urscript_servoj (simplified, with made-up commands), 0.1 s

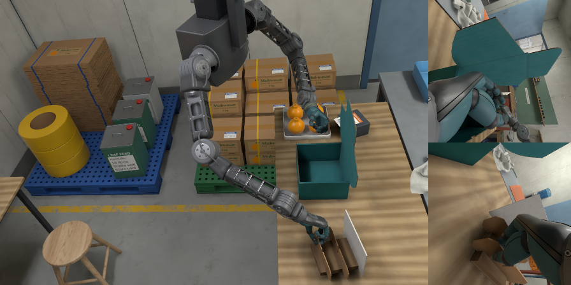R joints 27 41 -32 60 59 -30 -53, 647 -467 912, 30 -36 -88, 79 62 1, 0, tips 15 37 125, 24 51 126, 6 52 125, -10 40 65. L joints 24 37 -67 100 65 12 89, 471 -45 1085, 7 -97 24, -92 3 38, 20, tips 15 -29 125, 23 -64 125, 6 -64 125, -10 -40 66. Torso joints 541. Base. Camera 860 -1213 2227, -46 55 -69, 85 51 -15
right: servoj([0.4791, 0.7225, -0.5523, 1.0433, 1.0357, -0.5161, -0.9300])
right: rq_move(255)
right: set_thumb([0.015, 0.037, 0.125])
right: set_index([0.024, 0.051, 0.126])
right: set_middle([0.006, 0.052, 0.125])
right: set_ring([-0.010, 0.040, 0.065])
left: servoj([0.4118, 0.6421, -1.1685, 1.7412, 1.1307, 0.2083, 1.5586])
left: rq_move(202)
left: set_thumb([0.015, -0.029, 0.125])
left: set_index([0.023, -0.064, 0.125])
left: set_middle([0.006, -0.064, 0.125])
left: set_ring([-0.010, -0.040, 0.066])
set_torso([0.541])
set_base([0.000, 0.000, 0.0000])

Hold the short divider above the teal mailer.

right: servoj([0.4785, 0.7251, -0.5515, 1.0483, 1.0334, -0.5193, -0.9258])
right: set_thumb([0.016, 0.046, 0.122])
right: set_index([0.023, 0.050, 0.125])
right: set_middle([0.006, 0.051, 0.123])
right: set_ring([-0.010, 0.040, 0.062])
left: servoj([0.4090, 0.6371, -1.1649, 1.7405, 1.1313, 0.2060, 1.5540])
left: rq_move(203)
left: set_thumb([0.015, -0.030, 0.124])
left: set_index([0.024, -0.064, 0.125])
left: set_middle([0.007, -0.064, 0.126])
left: set_ring([-0.010, -0.040, 0.065])
set_base([0.000, 0.000, -0.0001])
